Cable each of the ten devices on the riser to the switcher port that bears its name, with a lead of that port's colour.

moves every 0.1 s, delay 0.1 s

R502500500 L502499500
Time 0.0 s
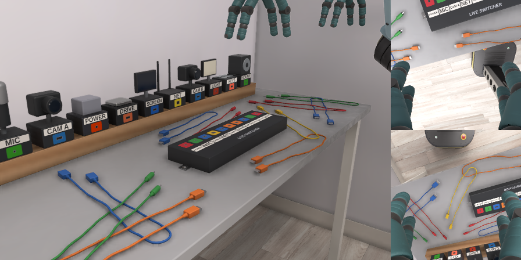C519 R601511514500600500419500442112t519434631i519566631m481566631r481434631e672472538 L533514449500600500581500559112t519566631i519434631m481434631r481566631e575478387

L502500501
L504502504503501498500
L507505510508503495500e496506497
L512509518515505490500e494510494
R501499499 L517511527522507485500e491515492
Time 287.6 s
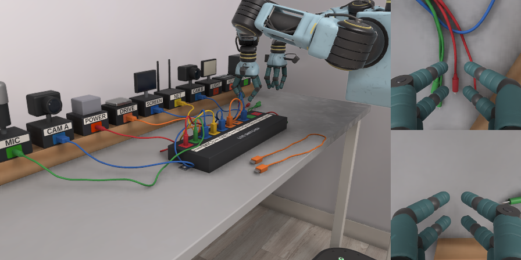C519 R581579623500600500439500421013t519485631i519514630m481515631r481485631e656508614 L547583586502600505406500534019t519518631i519483631m481483631r481518631e539508510

L500522498t500491497i500512496m500512496r500487496
L501513499t500502501i500496502m500496502r500504502
hold
hold
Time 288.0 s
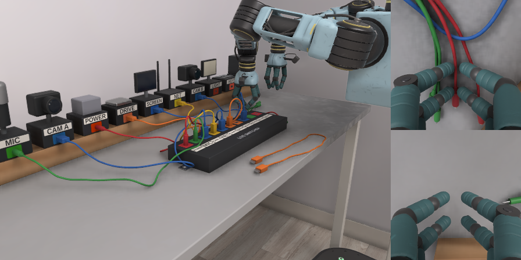C519 R581579623500600500439500421013t519485631i519514630m481515631r481485631e656508614 L547590586502600507406500535008t519513630i519489629m481489629r481511630e538511509

hold
Lt500503501i500496501
Lt500504501i500495501
L500501499t500493500i500509499m500497500r500502500
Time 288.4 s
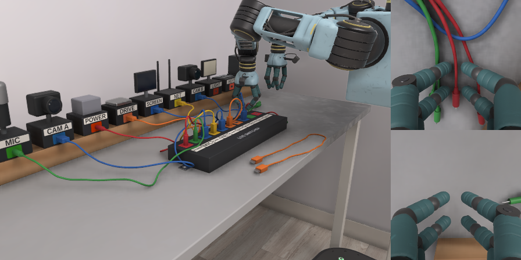C519 R581579623499600500439500421013t519485631i519514630m481515631r481485631e656508614 L547590586502600507406500535011t519514630i519487630m481484631r481516631e538511509

Lt500484497i500517494
hold
hold
hold
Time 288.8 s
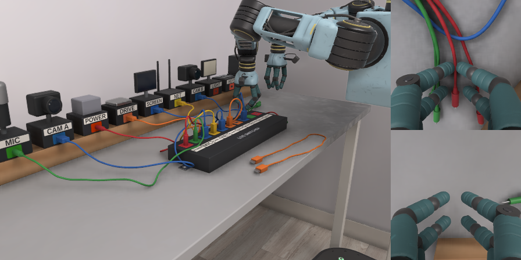C519 R581579623500600500439500421013t519485631i519514630m481515631r481485631e656508614 L547590586502600507406499535001t519508631i519491630m481482631r481518631e538511509

hold
hold
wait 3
L501500500490499503500
L501498502480499507500
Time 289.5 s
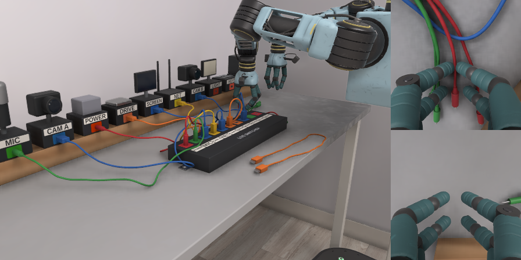C519 R581579623500600500439500421013t519485631i519514630m481515631r481485631e656508614 L547590586502600507406499535001t519507631i519490630m481482631r481518631e539511510

L502496503473500510500t500491496
L503494505471500511500t500490496
L505494502478500508500m500501500r500502500
hold
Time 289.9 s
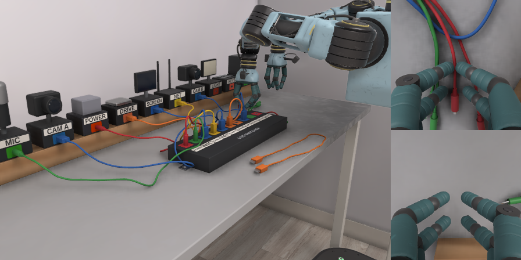C519 R581579623500600500439500421013t519485631i519514630m481515631r481485631e656508614 L546590587494598484406500535001t519507631i519490630m481481631r481517631e550516521

Lr500503500
L501498497498500501500r500501500
Lr500499500
hold
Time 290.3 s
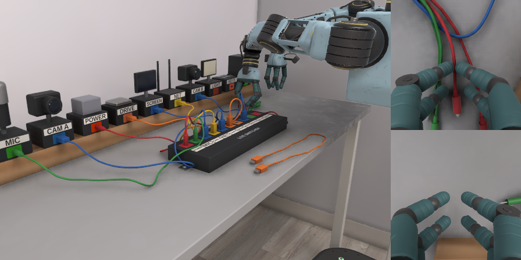C519 R581579623500600500439500421013t519485631i519514630m481515631r481485631e656508614 L547589587490596473406500534001t519507631i519490630m481482631r481520631e560521526

hold
hold
Lm500507500r500494500
Lm500516495r500484495
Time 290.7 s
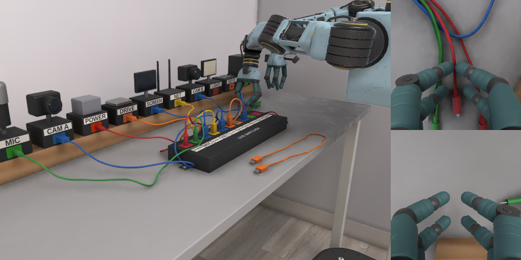C519 R581579623500600500439500421013t519485631i519514630m481515631r481485631e656508614 L547589587490596472406500534001t519507631i519490630m481484631r481517631e560521527

Lm500517495r500483495
Lm500512495r500487495
Lm500516492r500483493
Lm500518491r500482491
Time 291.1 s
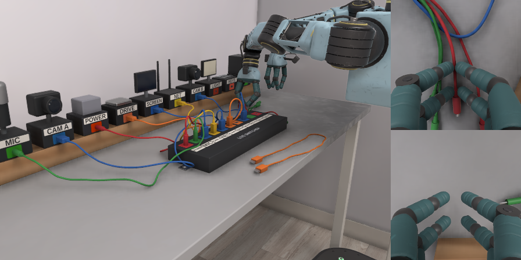C519 R581579623500600500439500421013t519485631i519514630m481515631r481485631e656508614 L547589587490596472406500534001t519507631i519490630m481491629r481509630e560521527

Lr500483491
Lm500518490
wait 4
L501500497
hold
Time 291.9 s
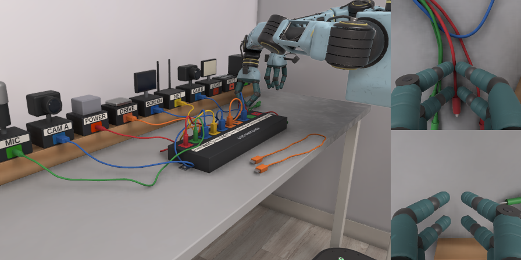C519 R581579623500600500439500421013t519485631i519514630m481515631r481485631e656508614 L547589587490596472406500534001t519507631i519490630m481492629r481509630e560521527

hold
L500499497
hold
hold
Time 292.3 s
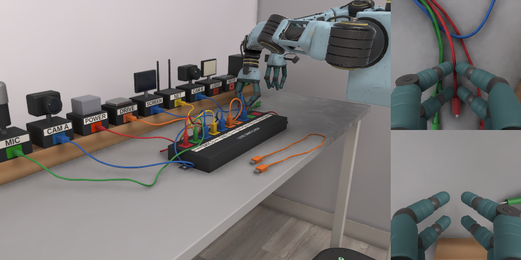C519 R581579623500600500439500421013t519485631i519514630m481515631r481485631e656508614 L548589587490596472406500534001t519507631i519490630m481492629r481509630e560521526

hold
L499485496501500500500
R498499498 L496471493502500499500
R486498493 L485458483506500498500
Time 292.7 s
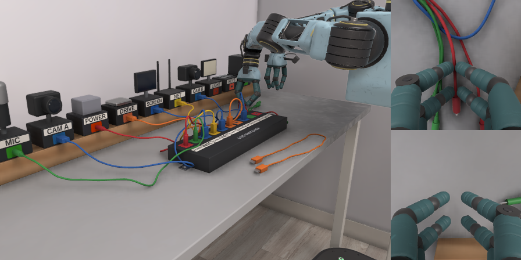C519 R581579623500600500439500421013t519485631i519514630m481515631r481485631e656508614 L547587586490596473406500534001t519507631i519490630m481492629r481509630e559521526

R470497487 L473454470510500496500
R452496480e451502484 L461458457514500495500e435452437
R438495475e438504476 L454465449516500493500e437461424
R432495472 L453473446516500493500e446472420
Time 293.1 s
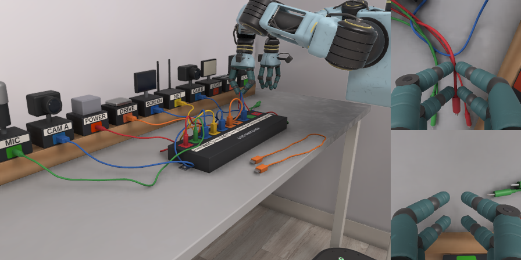C519 R569578618500600500439500421013t519485631i519514630m481515631r481485631e644508611 L537573576494599485406499534001t519507631i519490630m481492629r481509630e539504508

R432495472 L454478447514500494500e456485423
R442495475 L461483455511500495500e469492437
R454496480 L469488464
R472498487 L481493477
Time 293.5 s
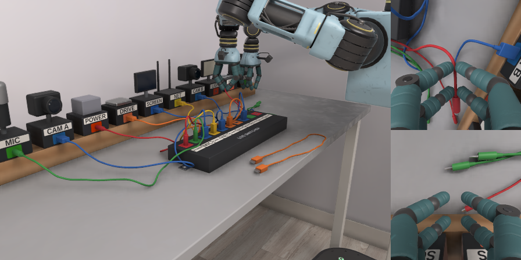C519 R552577611501600500439500421013t519485631i519514630m481515631r481485631e629511602 L525567563499600498406500534001t519507631i519490630m481492629r481509630e529500490

R486499494 L491496488
L497498496500500500500
hold
hold
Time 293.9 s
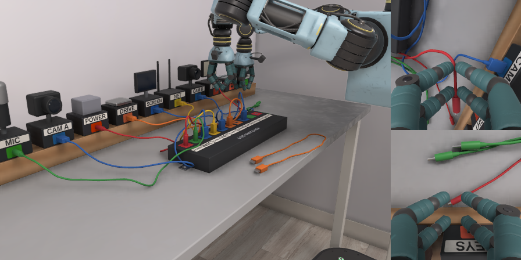C519 R546577609500600500439500421013t519485631i519514630m481515631r481485631e622513597 L521566559500600500406500534001t519507631i519490630m481492629r481509630e526500483

R501499499
hold
hold
L502499501
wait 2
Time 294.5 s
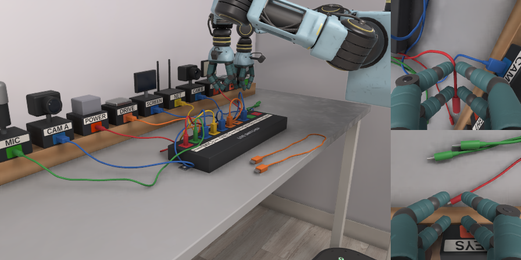C519 R546577609500600500439500421013t519485631i519514630m481515631r481485631e622513597 L521566559500600500406500534001t519507631i519490630m481492629r481509630e526500483

hold
hold
R500509497t500504500i500497500m500496500r500505500
R498519495
R497529494t500504500i500496500m500495500
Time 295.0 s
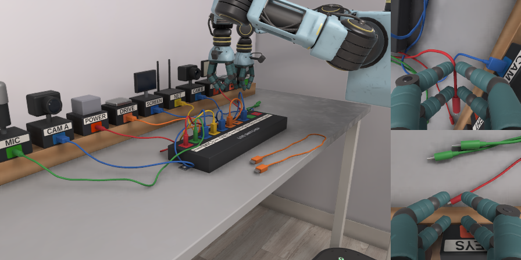C519 R546578609500600500439500421010t519487631i519513630m481513631r481487631e621514596 L521566559500600500406500534001t519507631i519490630m481492629r481509630e526500484

R497532494t500503499i500496499m500495498r500505498
R499529495t500511495i500483493m500483492r500517492
R501524497t500503499i500495498m500495498r500506498
R505515496t500508497i500488494m500486494r500514494
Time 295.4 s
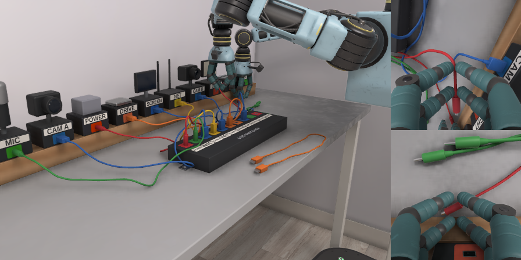C519 R545586607500600500439500421000t519492629i519507629m481507629r481494629e620518595 L521566559500600500406500534001t519507631i519490630m481492629r481509630e526500484

R510508492t500497501i500502501m500502501r500498501
R514505490t500499501i500500501m500499500r500499501
R516500489t500497502i500504503m500504502r500495502
R513499491i500503502m500503501e507491507
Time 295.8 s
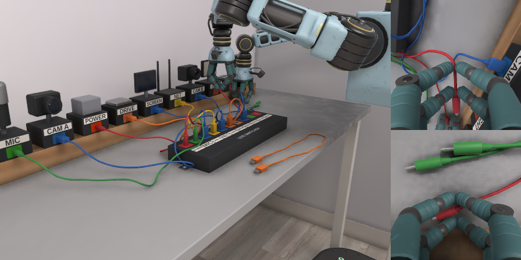C519 R547590605500600500439500421000t519491630i519507630m481508630r481493630e623518598 L521566559500600500406500534001t519507631i519490630m481492629r481509630e526500484

Rm500501501r500498501e503496503
hold
hold
hold
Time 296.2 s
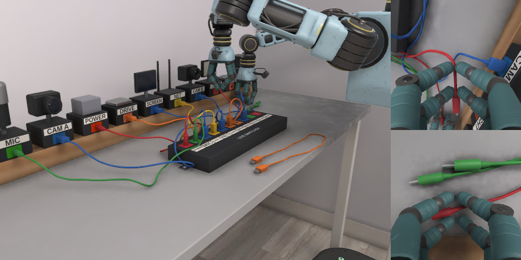C519 R549590604500600500439500421003t519490631i519509631m481509631r481491631e624517600 L521566559500600500406500534001t519507631i519490630m481492629r481509630e526500484

L501499500
Rt500494500i500506500m500506500r500494500
R502496500t499487500i500511500m500511500r500489500
R501491500t499486499
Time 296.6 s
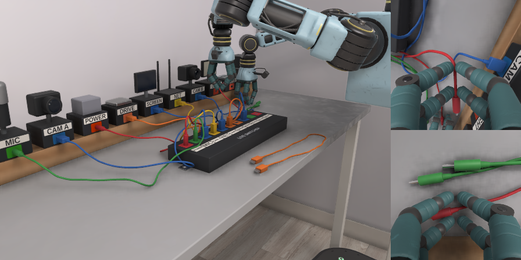C519 R549590604500600500439500421005t519489631i519510631m481510631r481490631e624517600 L521566560500600500406500534001t519507631i519490630m481492629r481509630e526500484

R501483500t500492500i500507500
R501478499500501500500t500499500
R500478495500509500500t500502500
R499481492500521500500
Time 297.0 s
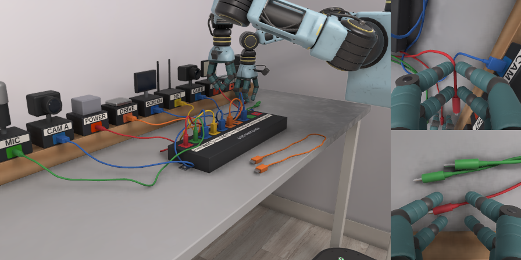C519 R549586604500600500439500421027t518477631i519520631m481520631r481480631e625515600 L521566560500600500406500534001t519507631i519490630m481492629r481509630e526500484

R498485489500537500500t500502500e495490494
R498487488500550500500e494489493
R498488488500559500500e494488492
R498488487500562500500
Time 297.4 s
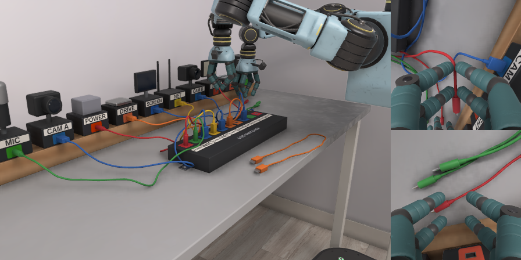C519 R548581601500600500413500451025t518480631i519521631m481520631r481480631e624511598 L521566560500600500406500534001t519507631i519490630m481492629r481509630e526500484

R498488488500555500500
R498489489500544500500
R499492492500528500500
hold
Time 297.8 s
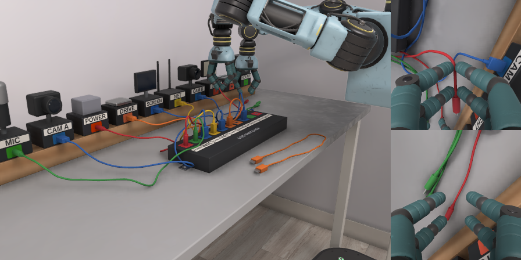C519 R547577597500600500400500506025t518480631i519521631m481520631r481480631e623508597 L521566560500600500406500534001t519507631i519490630m481492629r481509630e526500484

hold
hold
hold
hold
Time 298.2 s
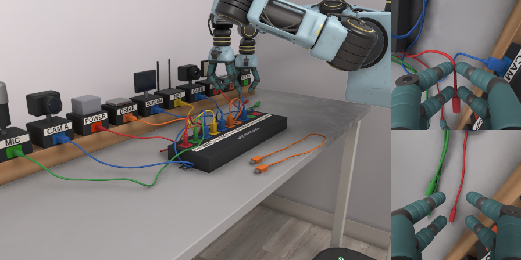C519 R547577596500600500401500514025t518480631i519521631m481520631r481480631e623508596 L521566560500600500406500534001t519507631i519490630m481492629r481509630e526500484

hold
hold
R502499500
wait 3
R501509503503509499500
R500519507506518499500
R500529508507521499500e489511492
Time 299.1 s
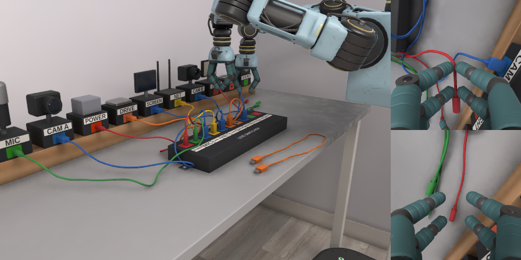C519 R547577597501600501401500515025t518480631i519521631m481520631r481480631e623508596 L521566560500600500406500534001t519507631i519490630m481492629r481509630e526500484

R501533508506518499500e491513493
R502530505e491512494
R502524503502506500500e494513497
R502515501
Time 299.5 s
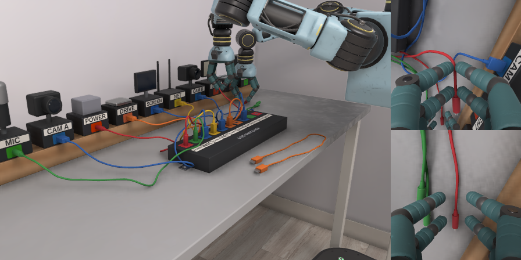C519 R547586599503600507406500535025t518480631i519521631m481520631r481480631e620511594 L521566560500600500406500534001t519507631i519490630m481492629r481509630e526500484

hold
hold
hold
hold
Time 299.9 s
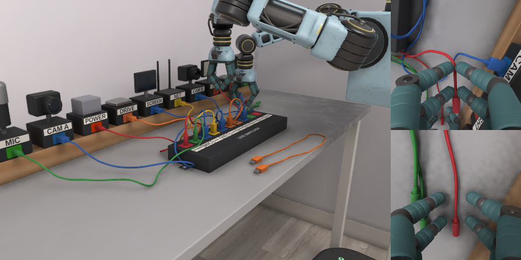C519 R547590599503600507407500537024t518480631i519520631m481520631r481480631e620513594 L521566559500600500406500534001t519507631i519490630m481492629r481509630e526500484

Rt500507500i500492500r500501500
Rt500518498i500485497
Rt500516498i500486497
Ri500490497
Rt500505499
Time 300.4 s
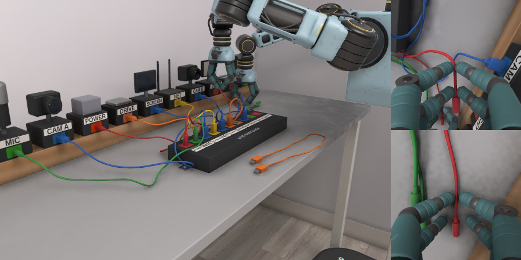C519 R547590600503600507407500537000t518494630i519510629m481520631r481481631e620513594 L521566560500600500406500534001t519507631i519490630m481492629r481509630e526500484

hold
hold
hold
R501501500
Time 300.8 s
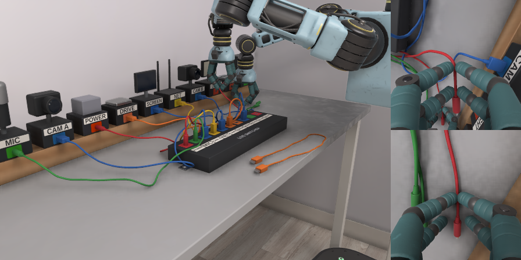C519 R547590600503600507407500537000t518495630i519510630m481520631r481481631e620513594 L521566559500600500406500534001t519507631i519490630m481492629r481509630e526500484

hold
hold
R502498501490500504500
R502496502481500507500
R503494504473500511500t500505498
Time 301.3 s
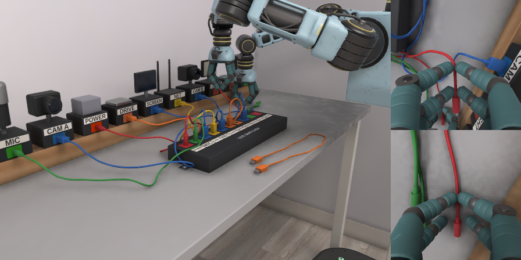C519 R547590599502600506407500537000t518495630i519510630m481520631r481481631e620514595 L521566559500600500406500534001t519507631i519490630m481492629r481509630e526500484

R503493505471500512500
R503495504478500510500
R502497503487500506500
R501498501m500499500
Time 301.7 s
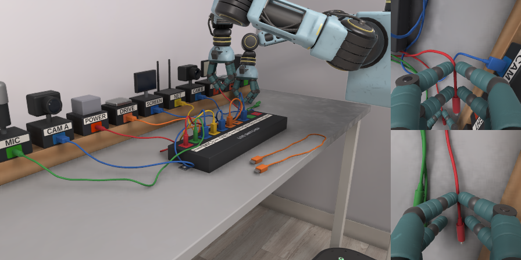C519 R548588600491597478407500537000t518496630i519510630m481520631r481481631e627519602 L521566560500600500406500534001t519507631i519490630m481492629r481509630e526500484

hold
hold
Rm500501499
Rr500507500
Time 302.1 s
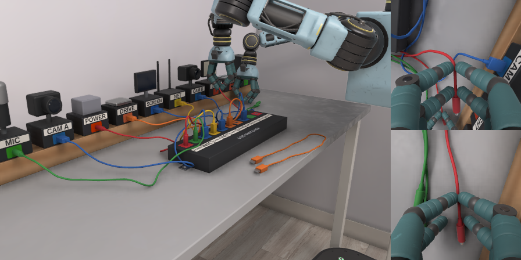C519 R548588600489596473407500537000t518496630i519510630m481519631r481481631e628520603 L521566559500600500406500534001t519507631i519490630m481492629r481509630e526500484

Rm500496500r500516496
Rm500484495r500516495
Rm500484495r500514495
Rm500487495r500509496
